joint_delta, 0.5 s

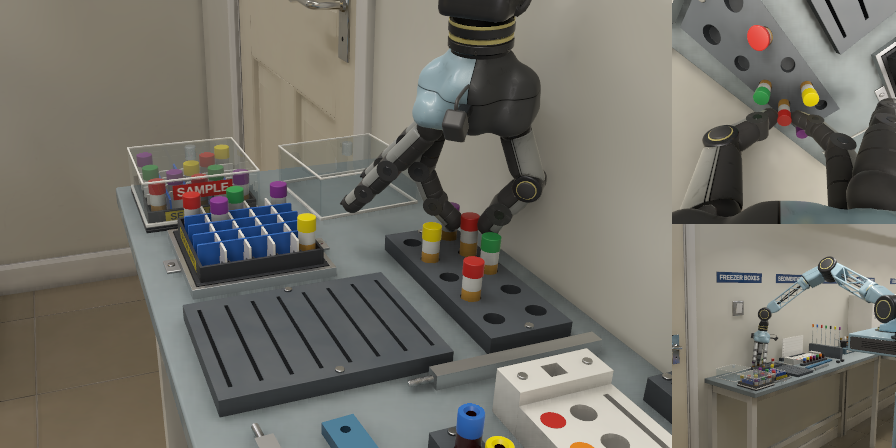R joints 22 63 41 84 -47 43 -99, 854 71 63, 10 9 -99, -68 74 0, 15, tips 0 -20 175, 30 120 161, 0 19 178, -30 123 159. Torso joints 591. Camera 439 -536 370, 36 84 -41, 92 -39 1

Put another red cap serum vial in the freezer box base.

R515452524520526529489485t500504499i500488509m500493498r500485512
